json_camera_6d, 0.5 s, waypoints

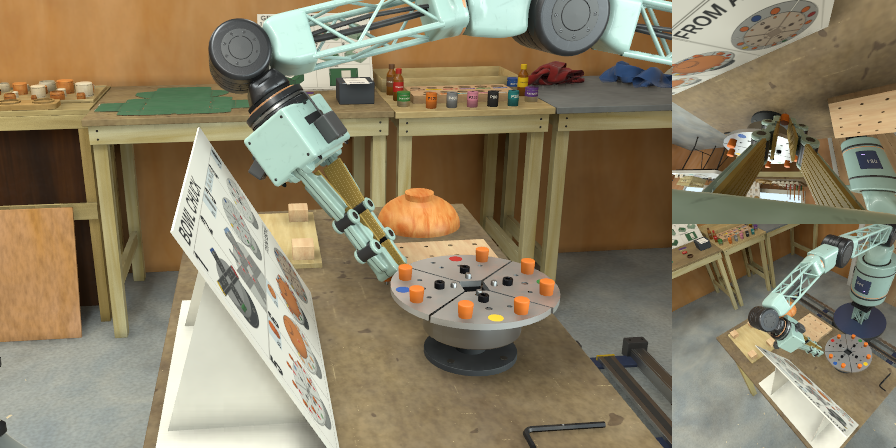R 67 47 1084, 59 81 2, 40 -31 86, 16. Base. Camera 507, -1 -94 -34
{"arm": {"position": [0.067, 0.047, 1.084], "rotation": [-0.705, 0.496, 0.507, 0.401, -0.311, 0.862], "gripper": 0.016}, "base": [0.000, 0.000, 0.000]}

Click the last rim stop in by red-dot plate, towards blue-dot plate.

{"arm": {"position": [0.113, -0.012, 1.054], "rotation": [-0.697, 0.507, 0.507, 0.399, -0.313, 0.862], "gripper": 0.000}, "base": [0.000, 0.000, 0.000]}
